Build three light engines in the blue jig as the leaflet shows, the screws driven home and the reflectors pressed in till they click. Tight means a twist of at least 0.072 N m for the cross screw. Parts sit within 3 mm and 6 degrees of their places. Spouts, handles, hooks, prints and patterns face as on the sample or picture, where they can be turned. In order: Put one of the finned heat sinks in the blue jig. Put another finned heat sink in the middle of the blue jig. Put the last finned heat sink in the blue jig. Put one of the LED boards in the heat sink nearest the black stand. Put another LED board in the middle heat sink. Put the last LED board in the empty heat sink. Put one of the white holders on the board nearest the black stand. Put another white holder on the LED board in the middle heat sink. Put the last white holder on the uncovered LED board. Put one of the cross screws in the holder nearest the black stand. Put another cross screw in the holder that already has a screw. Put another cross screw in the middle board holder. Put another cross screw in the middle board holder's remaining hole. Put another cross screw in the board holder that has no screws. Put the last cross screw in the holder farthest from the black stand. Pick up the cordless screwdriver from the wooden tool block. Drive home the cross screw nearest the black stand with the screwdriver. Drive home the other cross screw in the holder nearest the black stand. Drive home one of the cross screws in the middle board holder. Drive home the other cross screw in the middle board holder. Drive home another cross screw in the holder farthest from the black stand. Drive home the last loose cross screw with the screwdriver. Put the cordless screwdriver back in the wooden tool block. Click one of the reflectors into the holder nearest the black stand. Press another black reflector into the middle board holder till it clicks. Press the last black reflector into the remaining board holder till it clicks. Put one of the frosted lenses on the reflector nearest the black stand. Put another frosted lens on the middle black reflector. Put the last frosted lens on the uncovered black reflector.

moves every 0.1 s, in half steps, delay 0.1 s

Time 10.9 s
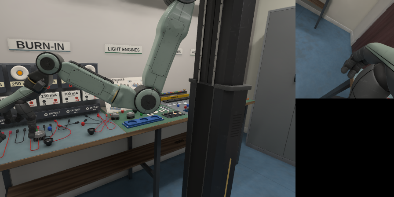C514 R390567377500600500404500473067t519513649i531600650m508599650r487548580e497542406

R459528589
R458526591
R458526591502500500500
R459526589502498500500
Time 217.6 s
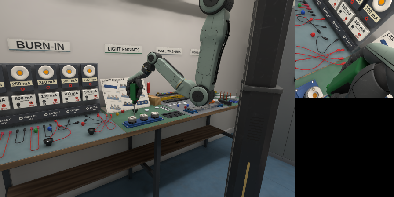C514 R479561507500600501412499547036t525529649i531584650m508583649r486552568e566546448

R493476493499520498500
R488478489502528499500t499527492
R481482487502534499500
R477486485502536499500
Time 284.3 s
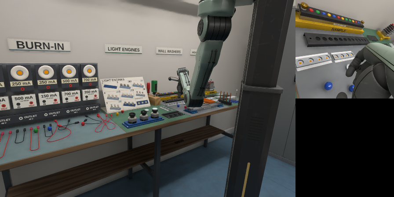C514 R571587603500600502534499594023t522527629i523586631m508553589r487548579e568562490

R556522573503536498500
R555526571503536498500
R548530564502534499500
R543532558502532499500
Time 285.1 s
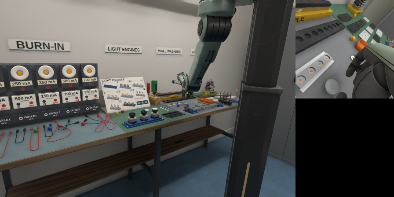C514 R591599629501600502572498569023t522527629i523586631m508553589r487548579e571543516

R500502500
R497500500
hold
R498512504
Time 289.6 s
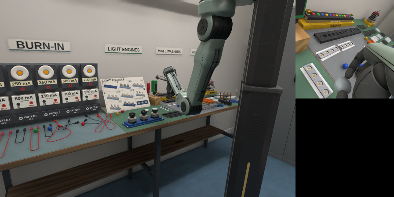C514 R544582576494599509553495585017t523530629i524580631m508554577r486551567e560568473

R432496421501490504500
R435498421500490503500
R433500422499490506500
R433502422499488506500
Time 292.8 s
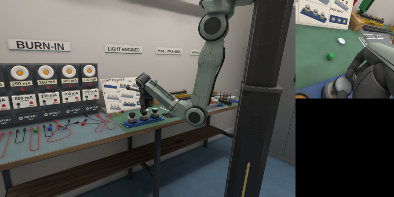C514 R494591516495600503530499595017t522531629i523580631m508554576r486551567e561572449

Rt500498500i500501500
Ri500502500
R498500501t501498500i500503500m500499502r500499502
Rt500499500i499503500m500499506r500498506
Rm500499509r501499506
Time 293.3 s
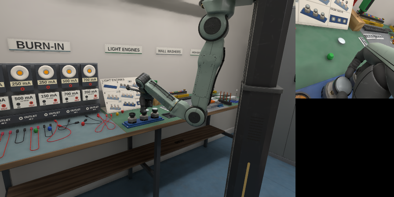C514 R494591516495600503530499595021t523528629i523583631m508553577r486551568e561572449

Rm500500507r501499507
Rm500500506r500499506
Rt500501500r500499505
hold
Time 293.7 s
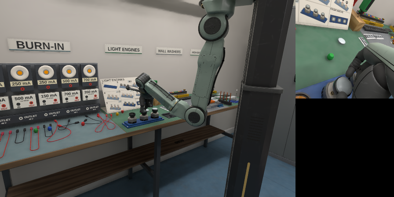C514 R494591516495600503530499595022t522528629i522584631m508552587r487549577e561572449

R501498502
R502488506m500500501
R503476518499500498500t500498500i500501500
R505474548i500502500
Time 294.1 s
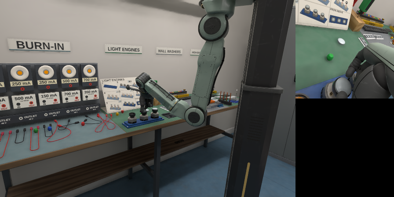C514 R494590517495600503530499595021t523529629i522584631m508552589r487548579e561572449

R507480576500498497500
R510490594
R511498602500500497500
R512506604
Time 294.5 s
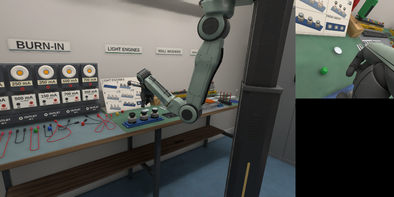C514 R496586531497600502529499596023t522527629i522586631m508552590r487548579e554571456

R512514604503500498500
R511522602503500498500
R510528601503500498500
R508536595
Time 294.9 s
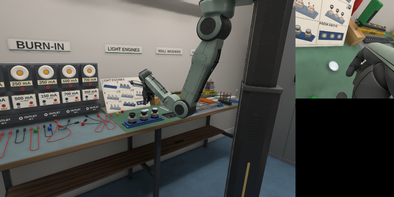C514 R498589554499600502529499596023t522527629i522586631m508552590r487548579e549568466

R508542585502498499500
R508542563502498499500
R504534541503500498500
R502518520
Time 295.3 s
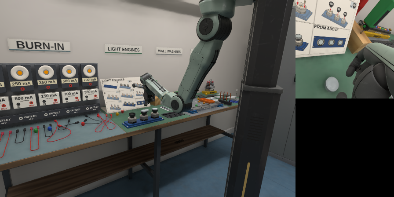C514 R500597572500600501528499596023t522527629i522586631m508552590r487548579e546565475

R499506506
hold
hold
R496518501
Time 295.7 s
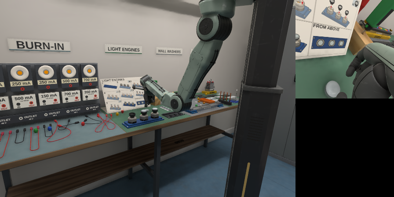C514 R501600575501600503529497596023t522527629i522586631m508552590r487548579e546564476

R492536503
R492538503
R494532502
R497524502
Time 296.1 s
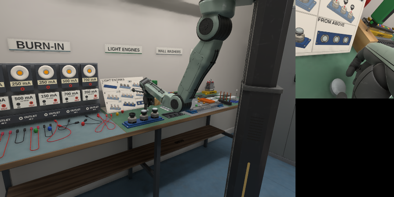C514 R499606576501600503529497596023t522527629i522586631m508552590r487548579e546565476

R498516501
R500508500
hold
hold
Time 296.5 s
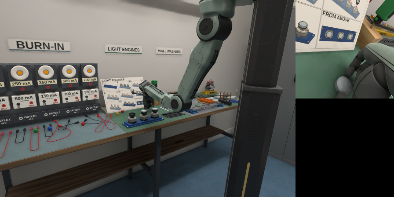C514 R499610576501600503529497596023t522527629i522586631m508552590r487548579e546565476

R500500500t500502500i500498500
Rt500506500i501495500
Ri501495500
Rt500503499i501495500
Rt500498499i500499499
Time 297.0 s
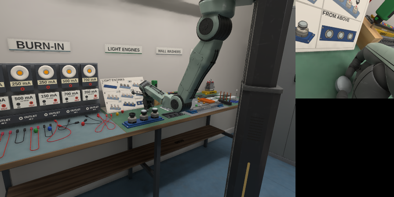C514 R499610576501600503529497596017t522531629i523582631m508552590r487548579e546565476

Rt500500498i500496498m500500498r500500499
Rt500501499m500500496r500500497
Rt500503499i500497499r500500496
Rt500504499i500496499m500500496r500500496
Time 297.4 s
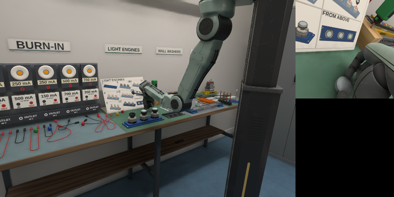C514 R499610576501600503529497596017t522530628i523580630m508552587r487549578e546565476

Rt500504499i501495499m500500496r500500497
Rt500505498i501494498m500500496r500501497
R500500500t500506498i501493498m500500497r500501497
R500494497t500507498i501492498m500500497r500501497
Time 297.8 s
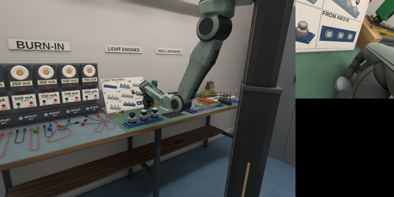C514 R499609576501600503529497596017t522531629i523581630m508553582r487549573e546565476

R497484492
R493470476501498502500t500508497i501491496m500501497r500501498
R487460458501496504500
R482450437502496506500i502491496m500501497r500501498
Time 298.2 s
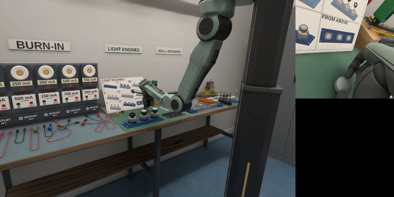C514 R498606574500600503528497596017t522531629i523580631m508553579r487550570e546565474

R476442421502494506500
R473442414500494507500
R472446412500494507500
R471452410499494506500
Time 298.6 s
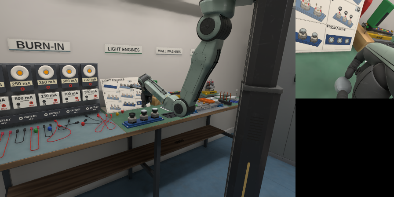C514 R493594558495600505524496597017t522531629i523580631m508554576r487551568e549568466

R470458406499494506500
R469466404500492507500
R470472401500492507500
R469480400499494506500
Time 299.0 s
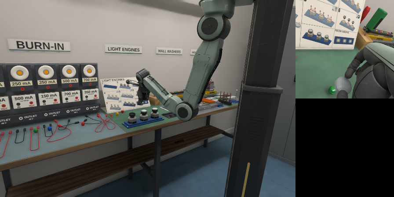C514 R487585537489599506519496598017t522531629i523580631m508554576r487551568e552570458

R469492400497494507500
R468506403499494508500
R470516409500494507500
R478524427499494506500
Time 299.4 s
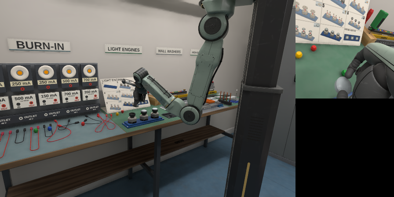C514 R480582516484599506515496599017t522531629i523580631m508554576r487551568e556572451

R485524452498496504500
R493516476
hold
hold
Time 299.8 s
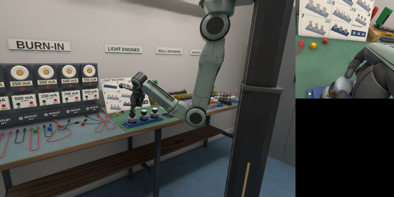C514 R476587504481598506513496599017t522531629i523580631m508554576r487551568e560572447

hold
R497506500499500506500
R494514499500500510500
R497516500
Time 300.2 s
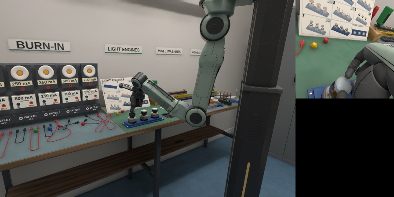C514 R476587504480598505513497599017t522531629i523580631m508554576r487551568e561572447

R500514500501500502500
R500508500502500496500
R502504499499500488500
R499504498497500482500
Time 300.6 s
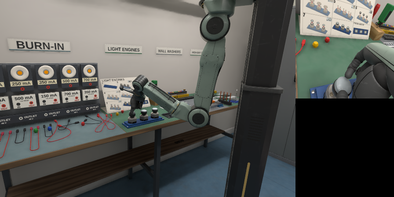C514 R475590504478597506513497599017t522531629i523580631m508554576r487551568e563572446

R496504501497500478500
R496504501497500482500
R497502500498500487500
R497500500500500493500
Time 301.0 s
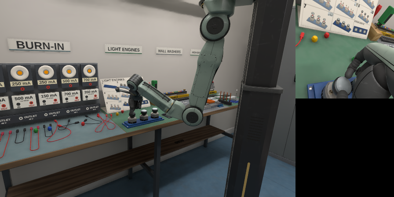C514 R475591504492600504512497599017t522531629i524580631m508554576r487551568e556572449

Rt501506498i501493497r500501499
Rt500502499i500498499r500500499
Rt500499500i500501500r500499500
Rr500499501
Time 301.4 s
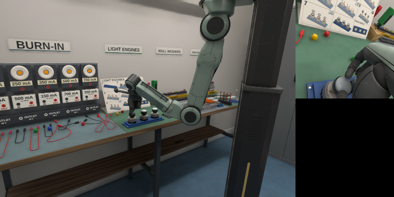C514 R475591504495600504512497599017t522531629i523580631m508554576r487552567e554571449

Rt500498500i500501500r500500501
Rt500498500i500502500
Rt500498500i499503500m500499504r500499503
Rt500499500m500499507r500499506
Rm500500507r500499507
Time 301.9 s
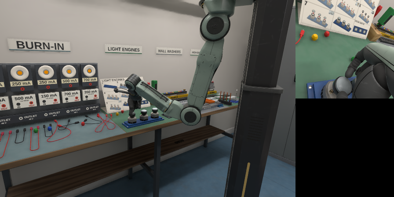C514 R475591504495600504512497599021t522528629i523583631m508553577r487551569e554571449

Rm500500507r500499506
R501500502m499500506r500499505
Rm499499505
Rt500501500m500500503
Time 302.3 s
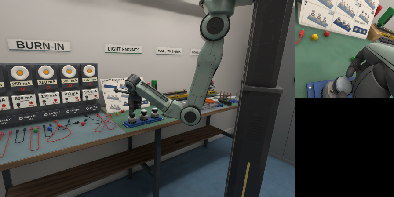C514 R475591504495600504512497599021t522528629i522584631m508553587r487549578e554571449

R500498500r500500501
R502488499
R502474496502500503500t500498500i500501500
R508458494507500510500t500495500i500505500
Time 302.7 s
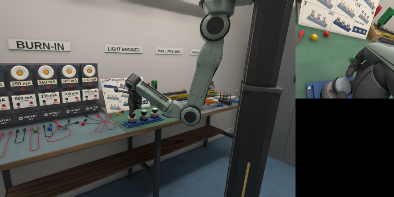C514 R476590504495600504512497599021t522529629i522584631m508553590r487549580e554571449

R514444492509500516500t499492504i499508503
R517432490511500519500t495490510i498508508
R516430488512500521500t497493508i497506507
R515444490512500516500i499503504
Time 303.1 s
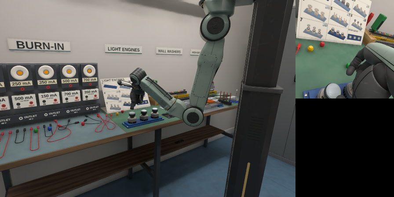C514 R478578503484598510513492599033t521520634i521592635m508553590r487549580e557572448

R513462494508500511500
R508480497505500507500i500500501
R502494499
R500500500t501500500
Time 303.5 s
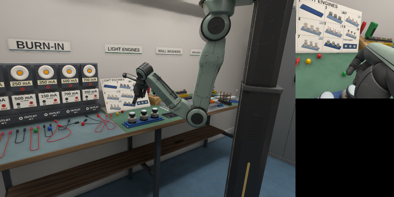C514 R480569501474595516514487598038t519517638i520596640m508553590r487549580e561572446

hold
hold
hold
hold
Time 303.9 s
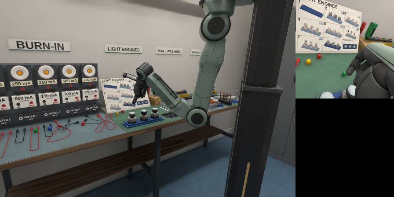C514 R480569501474595517514487598038t520517638i520595640m508553590r487549580e561572446

hold
hold
hold
hold
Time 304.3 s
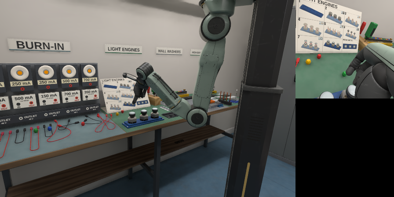C514 R480569501474595516514487598038t520517638i520595640m508553590r487549580e561572446

done
